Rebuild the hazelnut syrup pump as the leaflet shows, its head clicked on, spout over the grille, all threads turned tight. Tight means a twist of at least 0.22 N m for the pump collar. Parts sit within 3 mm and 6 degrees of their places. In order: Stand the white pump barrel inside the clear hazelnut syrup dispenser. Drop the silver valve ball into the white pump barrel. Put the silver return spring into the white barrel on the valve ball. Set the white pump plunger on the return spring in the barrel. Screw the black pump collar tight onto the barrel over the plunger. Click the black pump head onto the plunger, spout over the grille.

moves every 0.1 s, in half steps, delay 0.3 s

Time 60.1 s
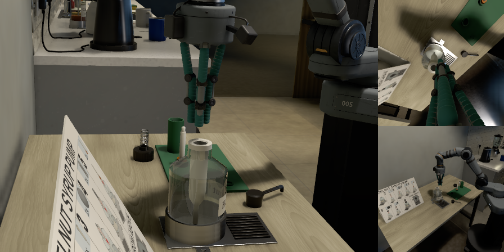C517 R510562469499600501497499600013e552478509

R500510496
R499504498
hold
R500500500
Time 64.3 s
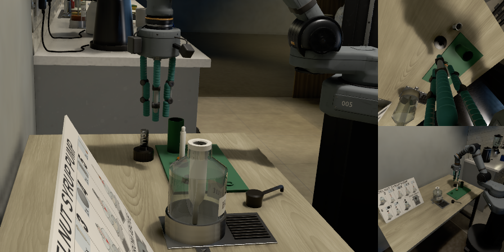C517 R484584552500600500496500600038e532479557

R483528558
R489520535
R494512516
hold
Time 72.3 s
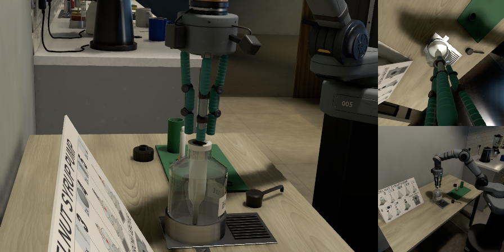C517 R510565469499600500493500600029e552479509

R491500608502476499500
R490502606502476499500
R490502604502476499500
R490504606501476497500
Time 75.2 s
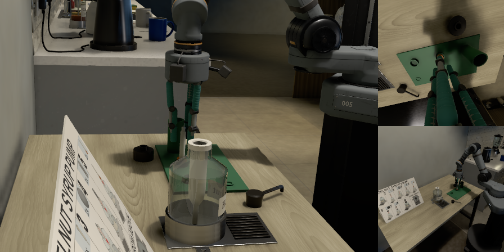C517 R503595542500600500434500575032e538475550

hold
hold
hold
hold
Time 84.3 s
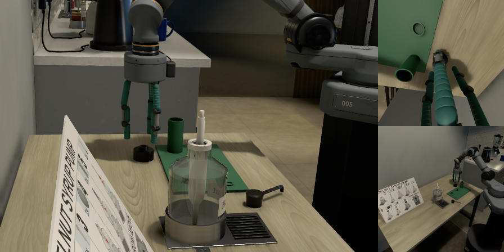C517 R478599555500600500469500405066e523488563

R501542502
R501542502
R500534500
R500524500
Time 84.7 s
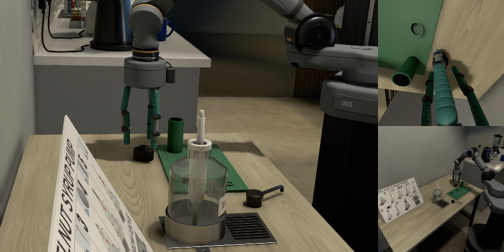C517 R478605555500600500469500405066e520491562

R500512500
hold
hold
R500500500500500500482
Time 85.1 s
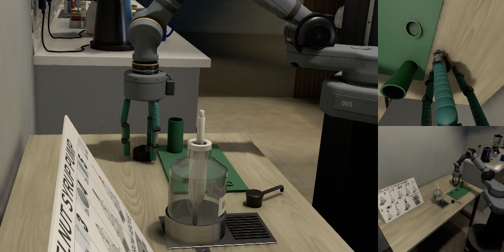C517 R478610555500600500469500405066e518495562

hold
hold
hold
hold
hold
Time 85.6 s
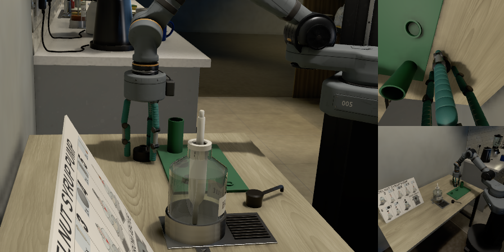C517 R478610555500600500469500405056e518495562

R500488500
R502468499
R503444493500498500500
R505422485500496500500
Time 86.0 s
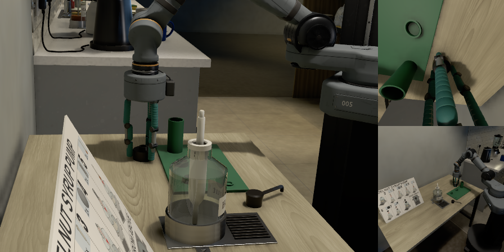C517 R478610555500600500469500405051e519494562

R508410471500494500500
R514410455500494500500
R520414442500492500500
R524422433501492497500
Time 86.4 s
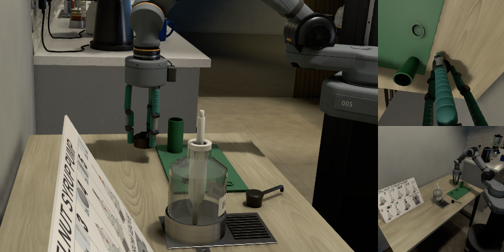C517 R478596553499600500470500404051e526485561

R525432425501494497500
R527440416499494498500
R531446411499494498500
R533450410502494499500
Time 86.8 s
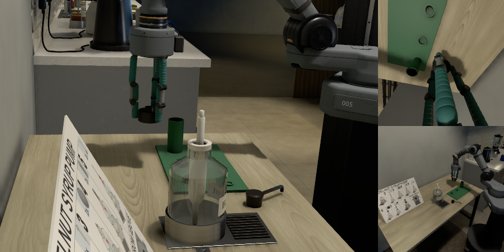C517 R483578540499600500476500403051e535478554

R534456407502492499500
R534460407500492500500
R534462407499494498500
R535464406499494498500
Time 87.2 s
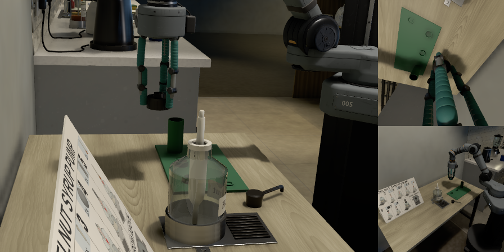C517 R490566520499600500480500402051e541475544

R534468405500494500500
R534468405500494500500
R534468405499492498500
R532470406500492500500
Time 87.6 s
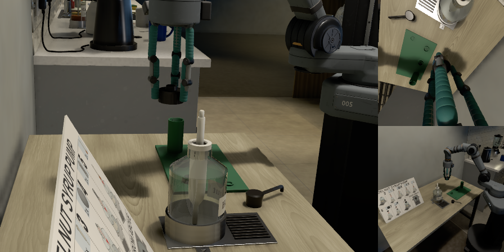C517 R497558500500600500485500401051e545475532

R531474407500494500500
R530478410500494500500
R526486426500494500500
R518496450
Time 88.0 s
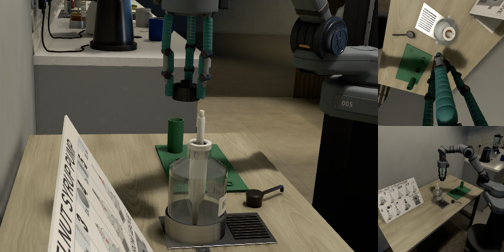C517 R505551479500600500490500400051e547479518

R507502474498498501500
R502502489
R501500494
hold
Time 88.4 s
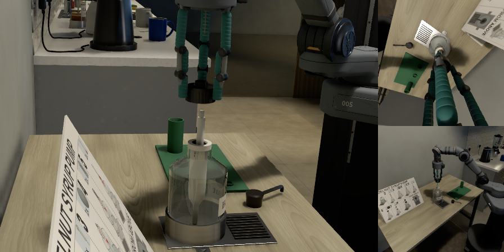C517 R510548465500600501493501400051e548483508

hold
hold
hold
hold
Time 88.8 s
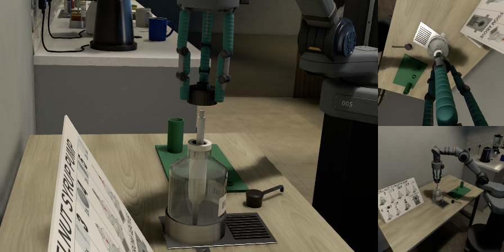C517 R510548464499600500494500400051e548483508

R502506503502500499500
R503514505
R502520503
R501524502
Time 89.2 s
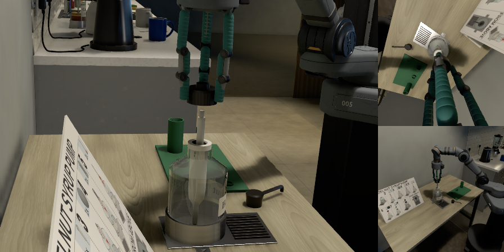C517 R510548464499600500494500400051e548483508

R498530501
R500536500
R500546500e492510505
R501552502
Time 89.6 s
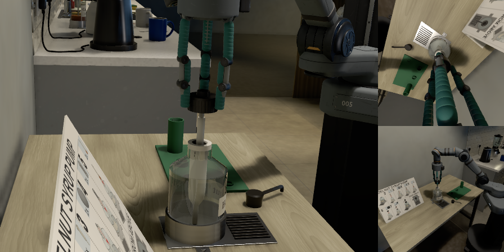C517 R510553464500600501494501400051e548483509

R501548502
R502538499
R502530499
R500520500
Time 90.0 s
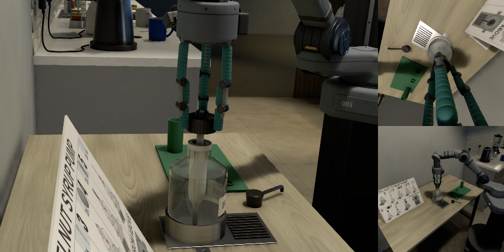C517 R510564465500600501494501400051e546485510

R499510503
R501502502
hold
hold
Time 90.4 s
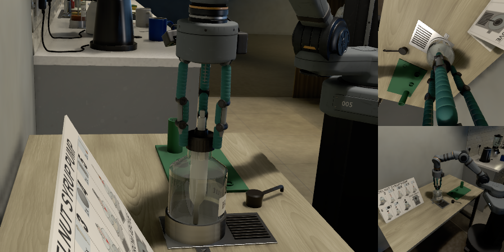C517 R510569464500600501494500400051e546486510

R501502502502532499500
R501502502502568499500
R501502502501592502500
R501502502501604502500
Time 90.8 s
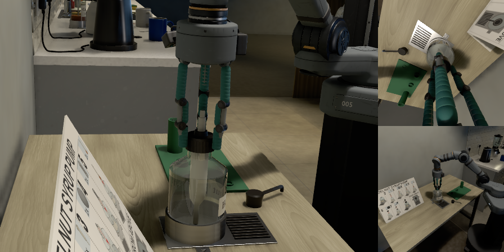C517 R510569464500600500485500401051e546486510

R501502502502608499500
R501502502502608499500
R501502502501610502500
R501502502501610502500
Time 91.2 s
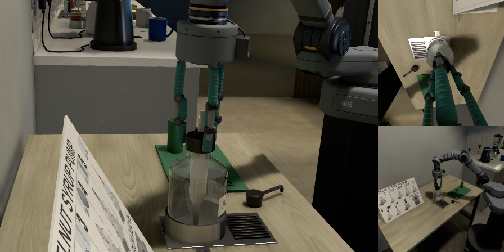C517 R510570464500600500422500438051e546485509

R501502502502610499500
R501502502502608499500
R501502502501608502500
R501502502501608502500e500500500
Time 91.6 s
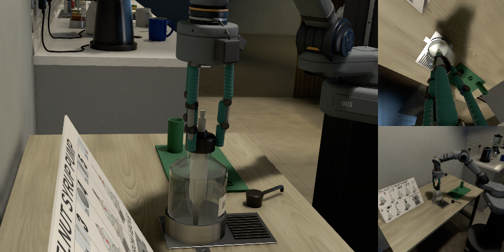C517 R510570464500600501401500516051e547484508

R501502502500608500500
R501502502500610500500
R501502502501610502500
R501502502501608502500
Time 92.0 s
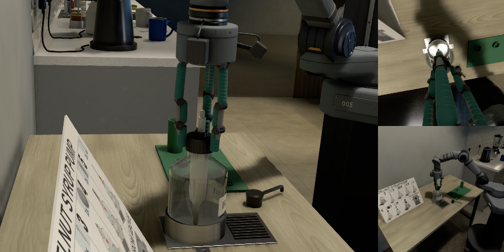C517 R510570464500600500445499584051e548483508

R501502502500608500500
R501502502500608500500
R501502502503610501500
R499502503503608501500
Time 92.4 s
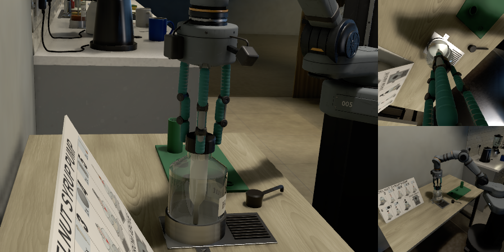C517 R510570464500600500525500597051e549483507

R499502503501608502500
R499502503501608502500
R499502503501610502500
R499502503503610501500
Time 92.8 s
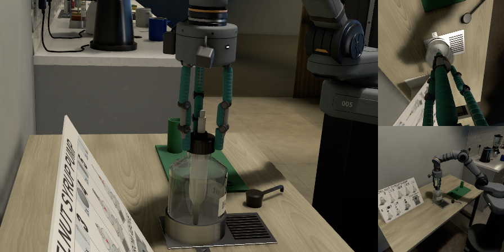C517 R510570464500600500588500547051e550482505

R499502503503608501500
R499502503501606502500
R501502502501596502500e502500496
R501502502503580501511
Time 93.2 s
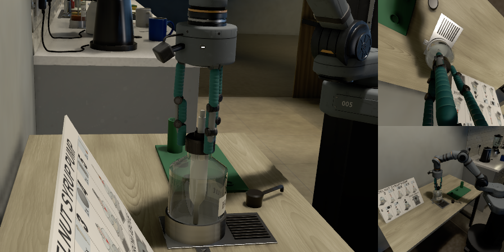C517 R510570464500600500594500467051e551482503

R499502503502546499500
hold
hold
R500498500501494502500
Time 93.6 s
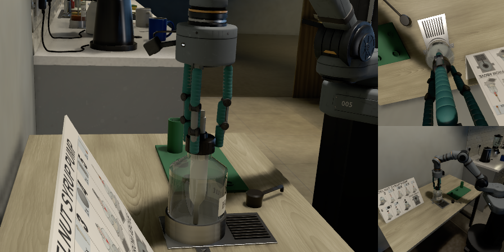C517 R511571465500600500561500421055e552482503

R502498499501466502500
R502500499500436500500
R498500501499412498500
R498500501499398498500
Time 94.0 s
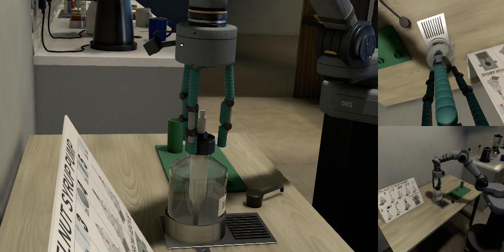C517 R511570465499600501569501428062e552482503

R500500500499392498500
R501500497500390500500
R499500498500392500500
R500500500499392498500
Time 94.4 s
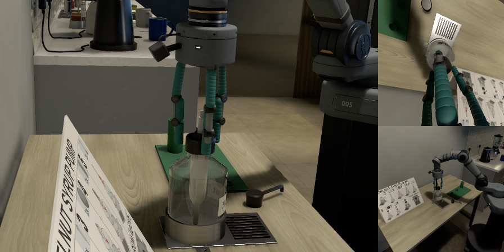C517 R510571465500600501600500493062e551482504

R501500502499392498500
R500500500499392498500
R500500500499392498500
R500500500499392498500
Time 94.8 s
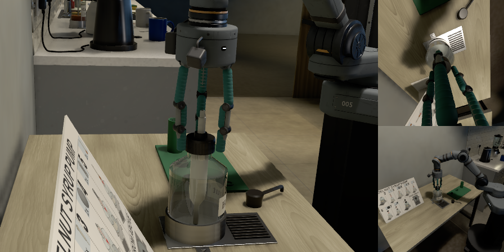C517 R510571465500600501573500569062e550482505

R500500500500390500500
R500500500500392500500
R500500500501392497500
R498500501501392497500
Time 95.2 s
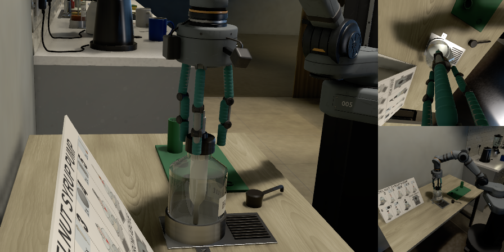C517 R510570465499600501498499600062e549483506

R500502500499392498500
R502500499499392498500
R502500499499392498500
R500500500499392498500
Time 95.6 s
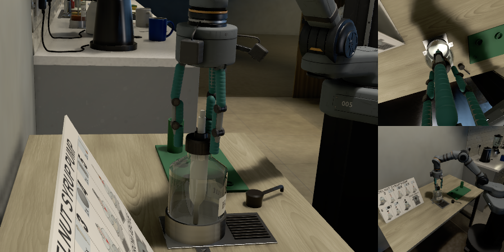C517 R510571465500600501425499566062e548484507

R500500500500392500500
R498500501500392500500e493508507
R500500500501392497500
R498500501501392497500
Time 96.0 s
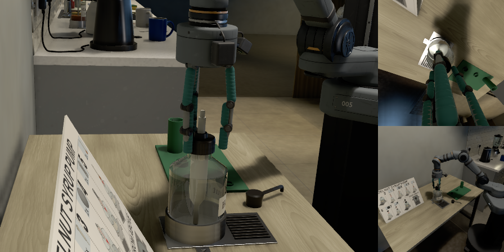C517 R510571465499600501401499490062e547484508

R500502500499392498500
R502500499500394500500
R500500500500404500500
R500500500499420498500
